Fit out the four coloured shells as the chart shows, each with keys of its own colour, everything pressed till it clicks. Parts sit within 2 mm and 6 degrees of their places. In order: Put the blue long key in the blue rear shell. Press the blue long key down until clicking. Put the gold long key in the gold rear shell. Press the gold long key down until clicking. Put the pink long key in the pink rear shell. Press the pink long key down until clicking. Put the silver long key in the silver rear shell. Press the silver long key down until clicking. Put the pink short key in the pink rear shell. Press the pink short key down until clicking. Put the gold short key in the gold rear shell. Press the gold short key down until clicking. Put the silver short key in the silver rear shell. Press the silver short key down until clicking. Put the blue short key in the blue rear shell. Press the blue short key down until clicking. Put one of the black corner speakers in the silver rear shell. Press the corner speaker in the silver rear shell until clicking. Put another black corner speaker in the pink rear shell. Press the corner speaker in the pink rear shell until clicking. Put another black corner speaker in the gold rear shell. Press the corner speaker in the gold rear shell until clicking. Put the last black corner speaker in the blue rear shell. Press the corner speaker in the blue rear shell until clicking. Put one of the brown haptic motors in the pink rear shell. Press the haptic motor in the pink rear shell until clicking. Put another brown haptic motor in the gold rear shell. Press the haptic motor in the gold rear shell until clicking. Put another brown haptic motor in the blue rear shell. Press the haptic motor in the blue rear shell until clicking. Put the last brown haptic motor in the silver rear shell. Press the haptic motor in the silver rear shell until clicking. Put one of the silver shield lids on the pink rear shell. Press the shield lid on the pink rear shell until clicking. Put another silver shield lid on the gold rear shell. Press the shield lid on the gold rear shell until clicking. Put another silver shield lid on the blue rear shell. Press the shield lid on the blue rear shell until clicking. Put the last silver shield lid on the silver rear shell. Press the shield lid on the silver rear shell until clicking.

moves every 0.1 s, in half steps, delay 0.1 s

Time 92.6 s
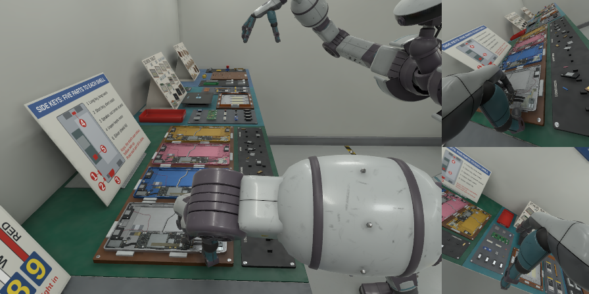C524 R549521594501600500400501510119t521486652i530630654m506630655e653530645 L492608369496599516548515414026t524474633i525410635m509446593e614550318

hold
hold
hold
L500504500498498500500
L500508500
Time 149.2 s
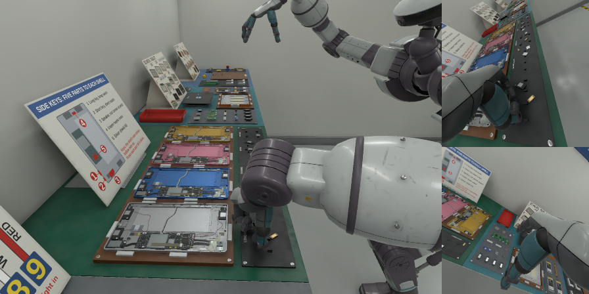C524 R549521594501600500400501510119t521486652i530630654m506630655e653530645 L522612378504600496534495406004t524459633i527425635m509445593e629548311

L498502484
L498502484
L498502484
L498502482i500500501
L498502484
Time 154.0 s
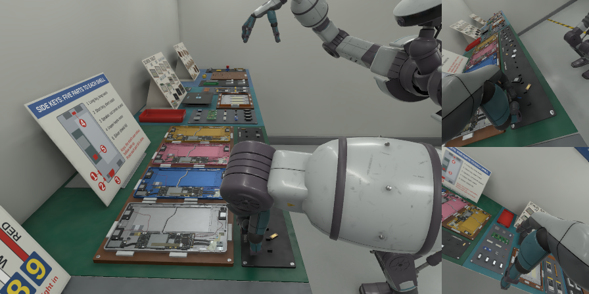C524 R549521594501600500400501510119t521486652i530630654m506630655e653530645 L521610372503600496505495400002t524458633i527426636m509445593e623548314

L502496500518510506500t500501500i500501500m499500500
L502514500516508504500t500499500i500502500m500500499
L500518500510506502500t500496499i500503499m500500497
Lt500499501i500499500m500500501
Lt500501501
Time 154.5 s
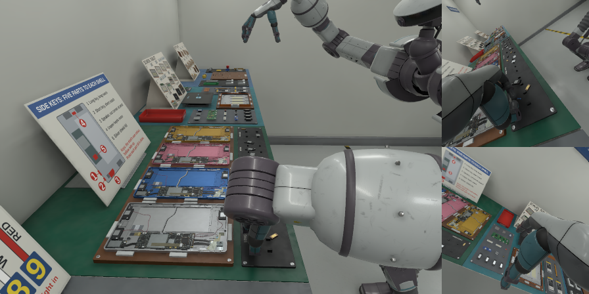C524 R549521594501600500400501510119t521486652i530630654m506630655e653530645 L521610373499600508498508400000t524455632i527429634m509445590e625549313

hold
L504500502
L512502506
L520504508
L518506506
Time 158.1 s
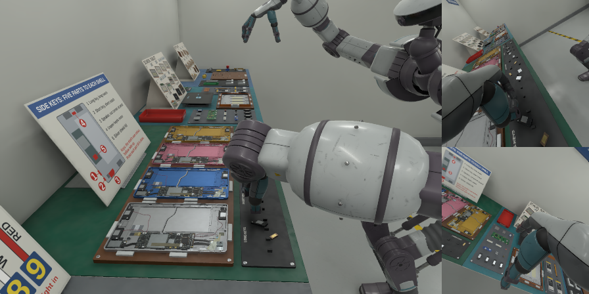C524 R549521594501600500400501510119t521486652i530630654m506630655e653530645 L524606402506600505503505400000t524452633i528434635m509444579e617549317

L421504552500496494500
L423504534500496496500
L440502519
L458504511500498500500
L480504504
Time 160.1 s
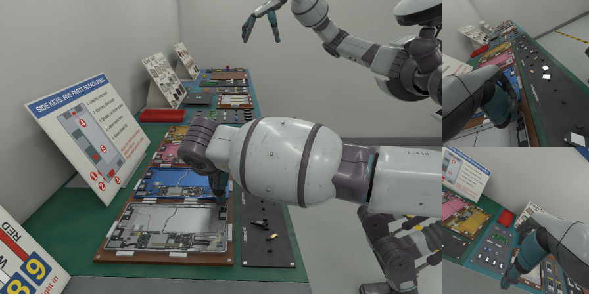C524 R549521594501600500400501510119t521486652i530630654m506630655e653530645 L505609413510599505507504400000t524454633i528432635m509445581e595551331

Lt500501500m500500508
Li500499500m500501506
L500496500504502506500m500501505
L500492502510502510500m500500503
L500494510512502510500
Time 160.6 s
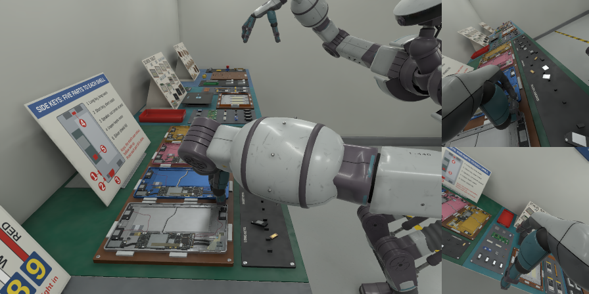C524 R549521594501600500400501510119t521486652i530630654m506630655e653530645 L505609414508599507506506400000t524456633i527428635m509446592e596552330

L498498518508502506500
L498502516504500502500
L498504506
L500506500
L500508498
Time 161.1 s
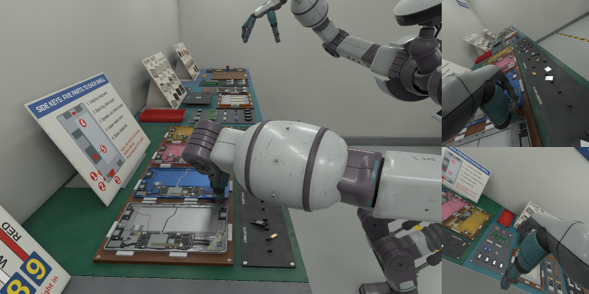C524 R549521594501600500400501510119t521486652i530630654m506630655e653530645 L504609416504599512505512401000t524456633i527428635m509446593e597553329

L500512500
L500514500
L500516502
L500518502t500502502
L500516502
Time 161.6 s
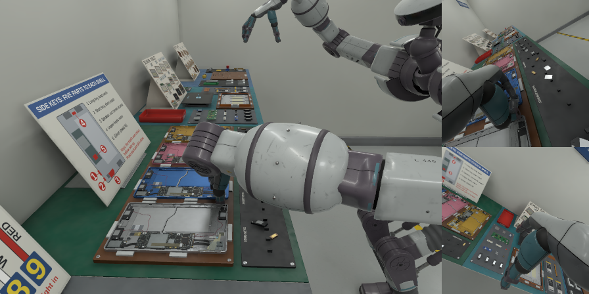C524 R549521594500600500400500510119t521486652i530630654m506630655e653530645 L504610416504599512505512401000t524454631i527428635m509446593e597554329

Lt500503503
Lt500503504
Lt500504504
L500514502
L500500502t500505504
L502484500t500507505i499498500e504490496
L508474490500494502500t500511504i499494500e514482486
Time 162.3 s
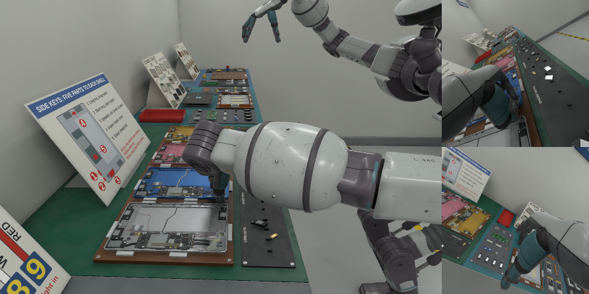C524 R549521594500600500400501510119t521486652i530630654m506630655e653530645 L504609417504599512505511401000t524456634i527428635m509446593e597554330

L514468480498488504500t500510501i499491500
L521476470496478506500t500509500i499490500
L525486467492470506500t500508499i499490500
L529496463492466506500
L531498463492466506500t500502498
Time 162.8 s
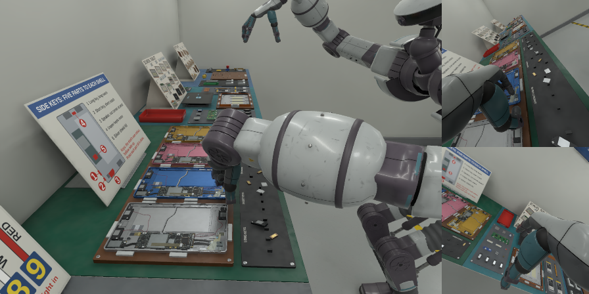C524 R549521594500600500400501510119t521486652i530630654m506630655e653530645 L508603410499600507523507403021t524471636i525414635m509446593e606549323

L531500461490466506500
L531498459490468504500
L531500459490468504500t500500499
L531502459490466504500
L529502463490466504500
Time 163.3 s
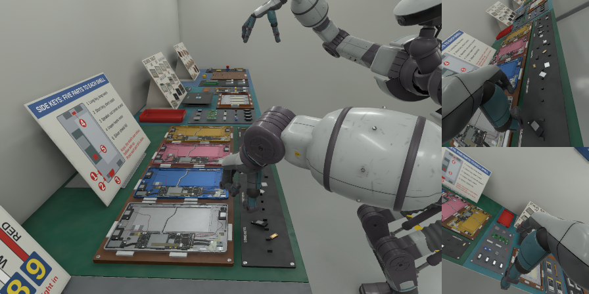C524 R549521594501600500400501510119t521486652i530630654m506630655e653530645 L516603399494600497551501414022t524472633i525412635m509446593e623546314

L529502463488466502500
L529504465488466502500
L527506465488466500500
L525508469488468498500
L521512472488470498500
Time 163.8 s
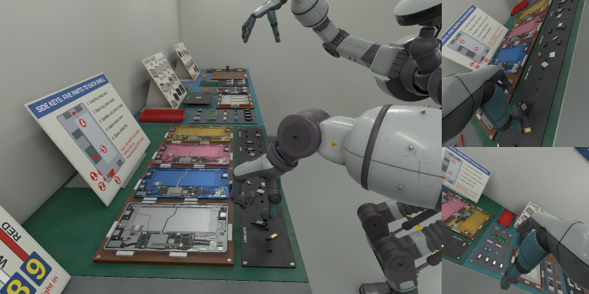C524 R549521594501600500400501510119t521486652i530630654m506630655e653530645 L523604389495599485575494434022t524472633i525412635m509446593e635545309

L515518478490476500500
L510522486494484500500
L504516494
L502506498
hold
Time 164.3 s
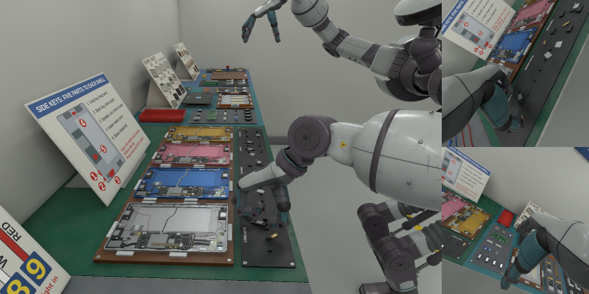C524 R549521594501600500400501510119t521486652i530630654m506630655e653530645 L526608384498598479584490447022t524472633i525412635m509446593e638545308

hold
L500500508498496500500
L498502514498492502500
L498504514
L498506510
L500508506
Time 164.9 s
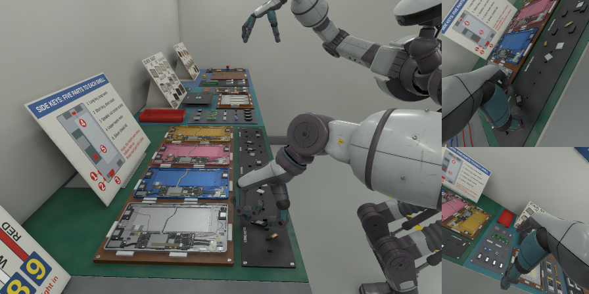C524 R549521594501600500400501510119t521486652i530630654m506630655e653530645 L526609386498598478586490450022t524472633i525412635m509446593e636546309

L500508502
L500506500
L500506498e498492500
hold
hold
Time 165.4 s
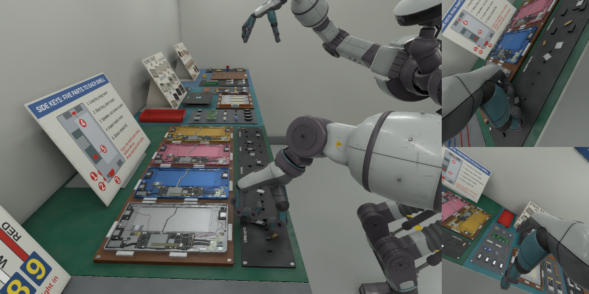C524 R549521594501600500400501510119t521486652i530630654m506630655e653530645 L526611387498598478586490450022t524472633i525412635m509446593e635545309

L500500500
Lt500498500i500502500
Lt500495500i500505500
hold
Li501505500
Lt500502500i500501500
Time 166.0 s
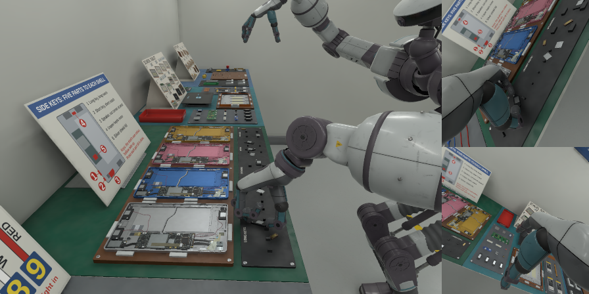C524 R549521594501600500400501510119t521486652i530630654m506630655e653530645 L526610387498598478586490450016t524468633i525416635m509446593e635545309

Lt500501499i500502498m500500499
Lt500499499i500503498m500501496
Lt501497499i501504499
Lm500500496
Lt500497499m500500496
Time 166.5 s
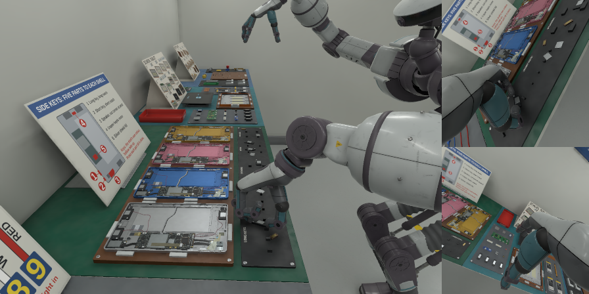C524 R549521594501600500400501510119t521486652i530630654m506630655e653530645 L526610387498598478586490450016t524469633i526417635m509446589e635545309

Lm500500496
L500500500m500500496
L500492500
L498484500m500499497
L492474498502506500500
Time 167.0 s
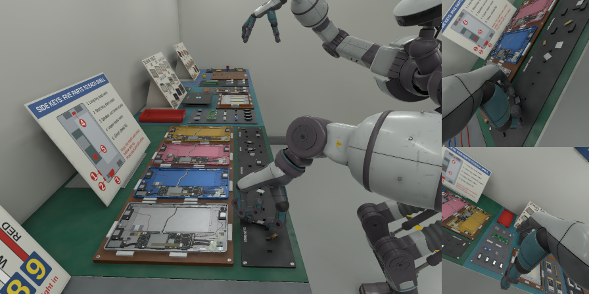C524 R549521594501600500400501510119t521486652i530630654m506630655e653530645 L526610387498598478586490450016t525468633i526417636m509446583e635545309

L486470494504514500500
L480476490506524498500
L476488487508530498500
L470494485510534498500
L468496485508534498500
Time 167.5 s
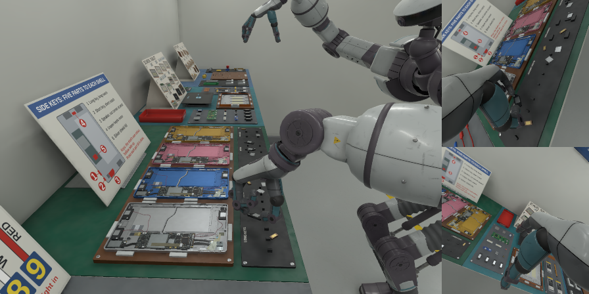C524 R549521594500600500400500510119t521486652i530630654m506630655e653530645 L522604385496598482577492437016t525468633i526417636m509445582e635544309

L468498485508534496500
L468500485508536496500
L468500485508536496500
L468502485508534496500
L468502485508534494500
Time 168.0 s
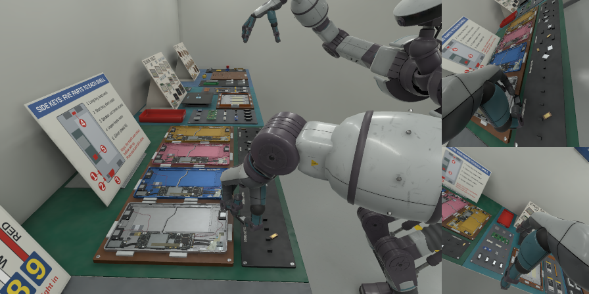C524 R549521594500600500400500510119t521486652i530630654m506630655e653530645 L514604382495599491553495415016t525468633i526417636m509445582e629545311

L468504485506534494500
L468504487506534494500e447502525
L470506489506534492500
L474506489504536492500
L476512491504534492500
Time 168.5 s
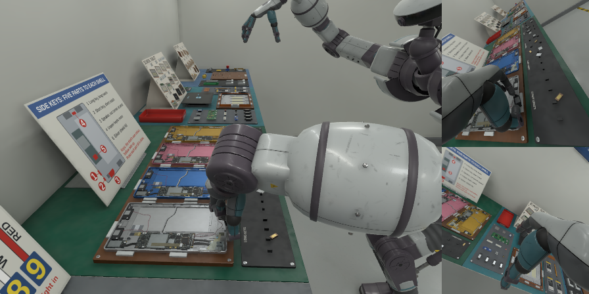C524 R549521594500600500400500510119t521486652i530630654m506630655e653530645 L506604379498600500524500403016t525468633i526417636m509445582e616546317

L482518494502526494500
L488522496502516496500
L494514498500508498500
hold
hold
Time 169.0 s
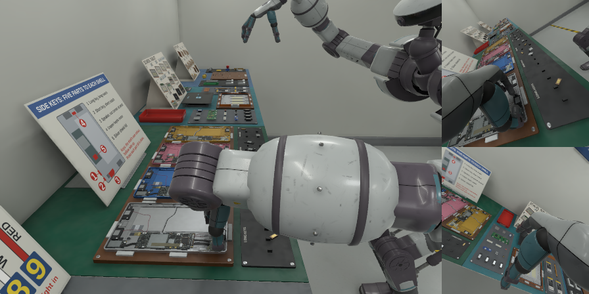C524 R549521594501600500400501510119t521486652i530630654m506630655e653530645 L502609377503600503503503400016t525468633i526417636m509445582e605549323

hold
L500504498498498500500
L500506498
L500506500500498500500
L500504500t499499499i500503498m500500499
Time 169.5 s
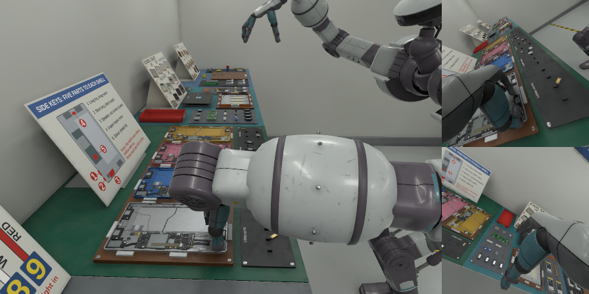C524 R549521594501600500400501510119t521486652i530630654m506630655e653530645 L502609377503600501504501400016t525468633i526417636m509445582e605549323

Lt500499500i500501500m500500499
Lt500501500i500499500m500500501
Lm500500501
Lt500502500i500499500
Li500498500
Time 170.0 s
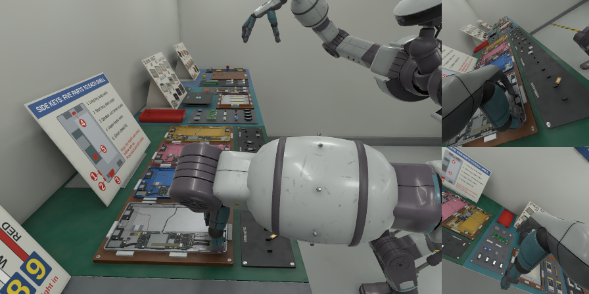C524 R549521594501600500400501510119t521486652i530630654m506630655e653530645 L502609377503600502504502400017t524469633i526416636m509445582e605550323

Lt501504500i500496500
Lt501505500
hold
Lt500503501
L500498500504500500500
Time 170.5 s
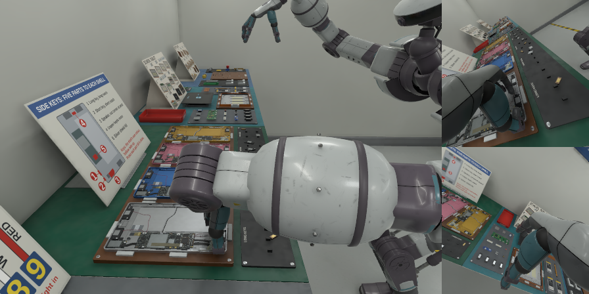C524 R549521594501600500400501510119t521486652i530630654m506630655e653530645 L502610377503600502504502400025t525474633i526412636m509445582e605550323

L500492498516500498500
L500488500526500497500t500499500
L505492526522500499500t499497500i499499500m500501504e502504498
L511498552m500500507
L509500546m500500508
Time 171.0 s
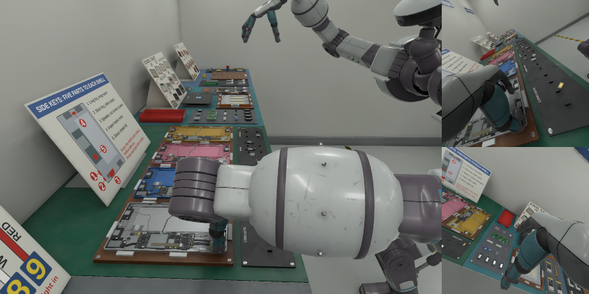C524 R549521593501600500400501510119t521486652i530630654m506630655e653530645 L503608381504599516504516401024t524473634i525412636m509446584e606551323

L504500520m500500506
L500508502m500500504
L500514498t500500499
L500514498
L500518500
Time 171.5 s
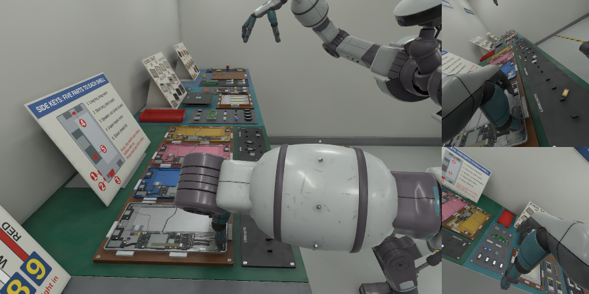C524 R549521594500600500400500510119t521486652i530630654m506630655e653530645 L504609385504599516505516401022t524471632i525411636m509446592e606551323

L500520500
L500522500t500502502
Lt500502503
hold
hold
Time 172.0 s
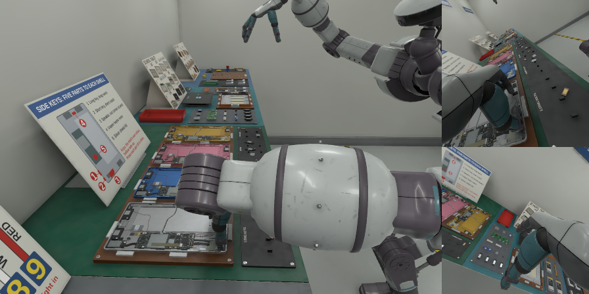C524 R549521594500600500400500510119t521486652i530630654m506630655e653530645 L504609385503599515505514401022t524471632i525411636m509446592e606552323

L500504500t500503504
L500488504
L506474520t500504503
L515466542500500498500t500501500e502486498
L526470571498500500500t500499498e502486498
L534480593496500500500e498488500
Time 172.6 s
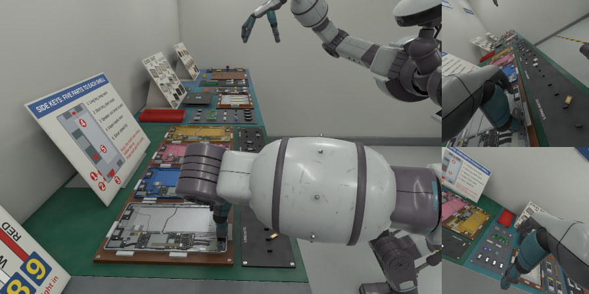C524 R549521593501600500400501510119t521486652i530630654m506630655e653530645 L505605389505599515505515401025t524474635i525411636m509446592e606550323

L538494603496500500500e496492502
L536496605496500500500e494494504
L536496605496500502500e488494508
L538498607e480496514
L537498607498500500500e478496515
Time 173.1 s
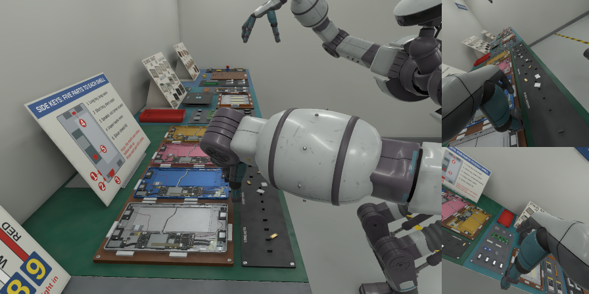C524 R549521594501600500400501510119t521486652i530630654m506630655e653530645 L515602415504599510505510401023t524473633i525411636m509446592e605548324

L538500607498500500500e467496523
L537504607496500500500e465498525
L538504605496500500500e461496529
L535504607496500502500e457494535
L536508605496500502500e453494541
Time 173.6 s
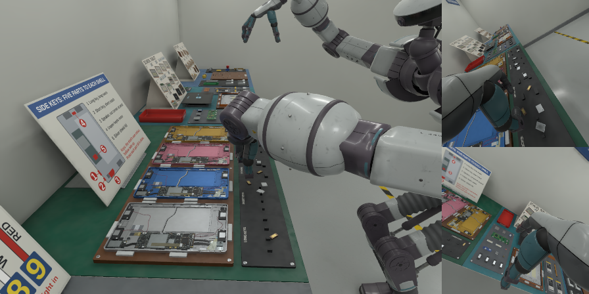C524 R549521594501600500400501510119t521486652i530630654m506630655e653530645 L525603443504600506505506400023t524472633i525411636m509446592e596546330

L534514595496500500500e455496541
L530522579496500500500e461500537
L519528552e473506527
L509530528e486510516
L504522510
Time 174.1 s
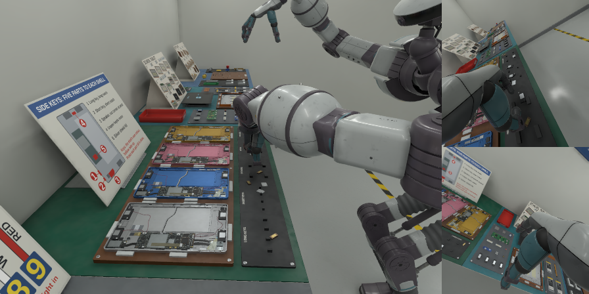C524 R549521594501600500400501510119t521486652i530630654m506630655e653530645 L533607465504600501505501400023t524472633i525411636m509446592e585546339

hold
hold
hold
L506502508
L512504514500498500500
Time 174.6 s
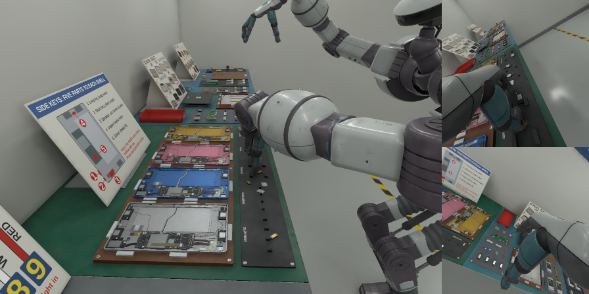C524 R549521594501600500400501510119t521486652i530630654m506630655e653530645 L533610466503600502505502400023t524472633i525411636m509446592e585547340

L512508512
L506508506500498500500
L502510502
L500508500
hold
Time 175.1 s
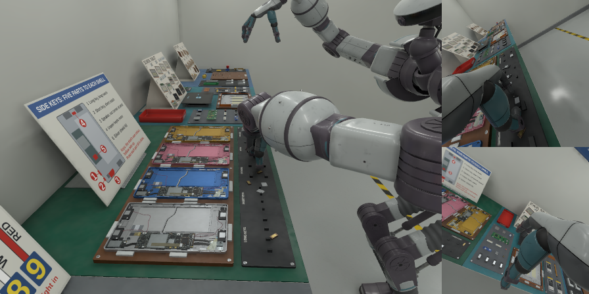C524 R549521594501600500400501510119t521486652i530630654m506630655e653530645 L535611468503600502506502400023t524472633i525411636m509446592e584548341

hold
Lt500498500i500502500
Lt500495500i501505500
Li501505500
Li501505500
Lt500498500i500505500
